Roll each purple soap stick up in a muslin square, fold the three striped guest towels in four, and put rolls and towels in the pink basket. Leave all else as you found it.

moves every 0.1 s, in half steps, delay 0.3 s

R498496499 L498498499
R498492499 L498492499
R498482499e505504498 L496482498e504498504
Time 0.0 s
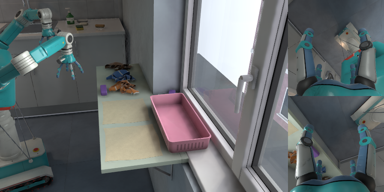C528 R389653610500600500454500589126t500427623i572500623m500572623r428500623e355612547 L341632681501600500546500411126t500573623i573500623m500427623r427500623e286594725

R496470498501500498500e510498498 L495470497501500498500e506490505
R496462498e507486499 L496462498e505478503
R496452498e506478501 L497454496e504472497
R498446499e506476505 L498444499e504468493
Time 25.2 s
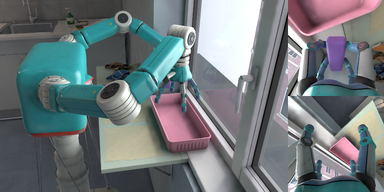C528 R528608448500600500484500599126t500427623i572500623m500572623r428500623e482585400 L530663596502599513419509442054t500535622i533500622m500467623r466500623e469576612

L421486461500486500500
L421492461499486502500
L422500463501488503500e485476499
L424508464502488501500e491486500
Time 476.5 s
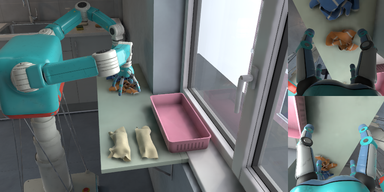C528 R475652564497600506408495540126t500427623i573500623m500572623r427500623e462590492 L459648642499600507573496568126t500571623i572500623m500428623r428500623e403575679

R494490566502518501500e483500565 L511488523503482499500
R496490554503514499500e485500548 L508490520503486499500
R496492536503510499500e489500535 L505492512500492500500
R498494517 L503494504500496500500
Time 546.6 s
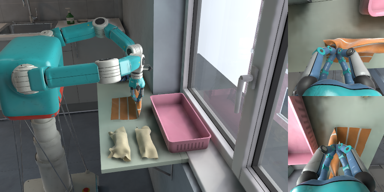C528 R488666554500600500425500566001t500494624i506500623m500508624r491500623e463598487 L485666595500600501575501434003t500508622i510500621m500492621r493500622e435592642

R468518497 L467518499
R468520497 L467518499
R468520497e500502496 L467518499
R468520497 L467520499499500502500
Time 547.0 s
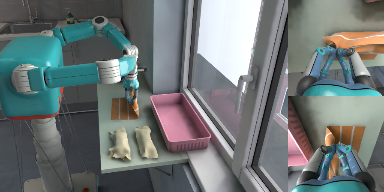C528 R481669554500600500426500567001t500494624i506500623m500508624r491500623e463599486 L479669595500600501574501433003t500508623i509500621m500492621r493500622e434592646

R468520497 L467520499
R468522497 L467522499
R470522496 L469522500
R472524497 L470524501
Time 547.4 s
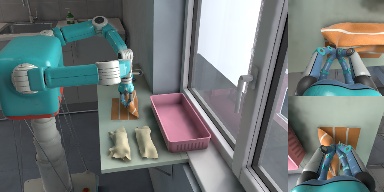C528 R474674554500600500426500567001t500494624i506500623m500508624r491500623e464600485 L472674595499600500574501433003t500508623i509500621m500492621r493500622e433592648

R470524496 L471524499
R470524496 L471524499
R470524496 L470524501e499500502
R474524498 L472522502e500500500
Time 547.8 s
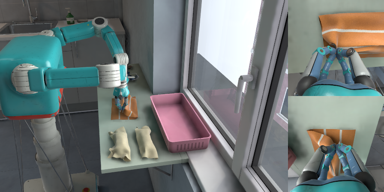C528 R467680553499600500426500567001t500494624i506500623m500508624r491500623e464603485 L466680595499600500574501433003t500508623i509500621m500492621r493500622e433594650

R481520497 L480518499e501510503
R488512496 L488514501e501512503
R495506497
R496504498 L497502501
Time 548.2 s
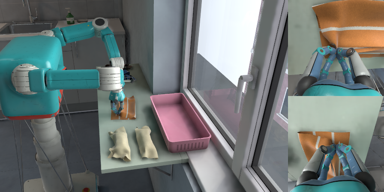C528 R462686553499600500426500567001t500494624i506500623m500508624r491500623e464606485 L460686595499600500574500433003t500508623i509500621m500492621r493500622e433595650

hold
hold
R497498496i470500475m500469475 Lt500479486i476500482m500525481r528500478
Rt500515489i480500484m500478484r522500484 L496498503t500487491i484500489m500517488r519500486
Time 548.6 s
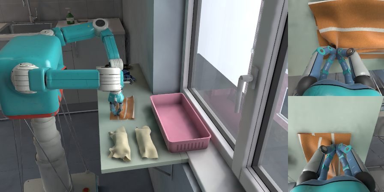C528 R462687553499600500426500567002t500493624i506500623m500509624r491500623e464606485 L460687595499600500574500433004t500509623i509500621m500492621r493500622e433596650

R498498495t500497496i500500495m500498495r502500495 L496498504t500502498i500500499m500499498r499500497
R499498493t500484499i516500500m500513499r487500500 L495496506t500514500i513500502m500486501r485500500
R499498493t500482500i519500501m500516500r484500501 L495496506t500515501i515500503m500484502r483500501
R497496496t500484501i520500502m500517501r483500501 L496496504t500514501i516500503m500483503r482500502
R497496496t500494501i510500501m500509501r491500501 L496496503t500506501i507500502m500492502r491500502
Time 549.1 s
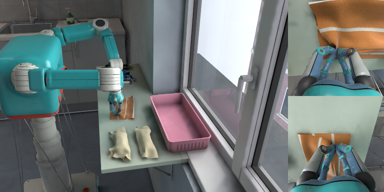C528 R461687552499600500426499567003t500493623i506500622m500509623r491500623e464606485 L459687595499600500574500433005t500510623i510500620m500491621r492500622e433596651

R496496496i503500500m500503500r497500500 L496496503t500501500m500498501r498500501
R496496496m500499500 L496496504t500499500r501500500
R497496496r501500500 L496496504i499500500
R497496496 L496496503
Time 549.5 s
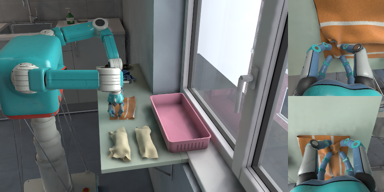C528 R461687551499600500426500567036t500475623i525500623m500525623r475500623e464606484 L459687596499600500574501433037t500525623i524500623m500475623r475500623e432596652

R497496496 L497496501
L497496501
hold
hold
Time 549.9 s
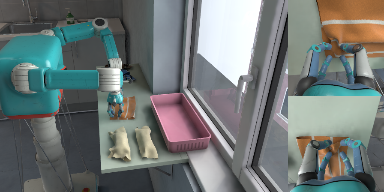C528 R461686550499600500426500567034t500476623i524500623m500524623r476500623e464606483 L458687597499600500574501433035t500524623i524500624m500476623r476500623e432595653

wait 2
R499486497 L497486501
R498474495 L496474503
R500464491 L499464506
R500458487 L502458510
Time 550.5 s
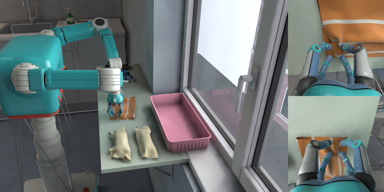C528 R461686550499600500426500567034t500476623i524500623m500524623r476500623e464605483 L458686597499600500574501433035t500524623i524500624m500476623r476500623e431595653

R505458480 L506458514
R510460476 L510462516
R512464472 L512464517
R512466472 L513464515
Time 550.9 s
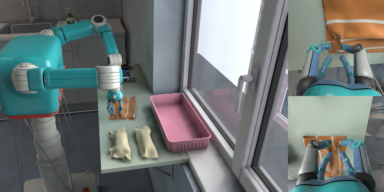C528 R461678548499600500426500567034t500476623i524500623m500524623r476500623e463600478 L458678599499600500574500433035t500524623i524500624m500476623r476500623e429590656

R509472478 L510472512
R506478483 L506480510
L504488506
hold
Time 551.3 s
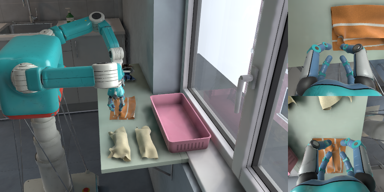C528 R464671542499600500426500567034t500476623i524500623m500524623r476500623e462596472 L461671603499600500574501433035t500524623i524500624m500476623r476500623e427587658

hold
hold
R496498504502510496500t500497499i502500500m500503500r497500500 L503496495500508500500t500503500i503500500m500497500r497500500
R495496511503518495500 L506496492499516502500
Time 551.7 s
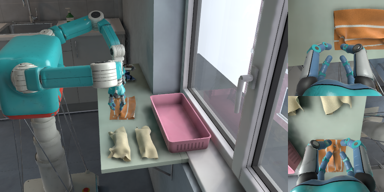C528 R465669540499600500426500567034t500476623i524500623m500524623r476500623e462595471 L462669604499600500574501433035t500524623i524500624m500476623r476500623e426586659

R492496516504524493500e501490516 L511496487499524502500t500502500
R489498521504530491500t500499500 L513496487497530501500r499500500
R488498523504534491500 L514494485496534503500
R487498522504534491500 L515494483498534504500
